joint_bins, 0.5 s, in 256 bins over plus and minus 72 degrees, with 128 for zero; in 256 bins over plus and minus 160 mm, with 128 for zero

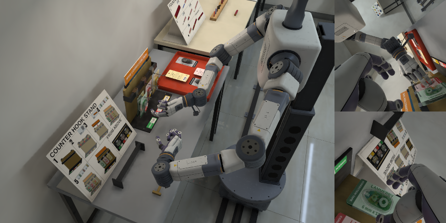R joints 46 0 -86 77 -36 -56 6, 599 153 136, 95 -26 -19, 26 96 -3, 61, tips 15 9 125, 23 85 126, 6 85 126, -10 40 66, -22 40 59. L joints 39 66 -51 59 -23 98 -12, 507 396 217, 61 -77 -18, 78 62 0, 49, tips 15 -15 124, 24 -79 125, 6 -80 125, -10 -40 66, -22 -39 60. Torso joints 737. Base. Camera 343 1162 1182, 14 -68 -72, -98 -19 0

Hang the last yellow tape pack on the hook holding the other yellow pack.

123 145 155 166 186 89 110 166 128 128 128 128 128 128 128 128 128 128 128 128 128 128 128 128 128 128 128 128 128 128 132 128 128 128 128 128 128 128 128 128 128 128 128 128 128 128 128 128 128 128
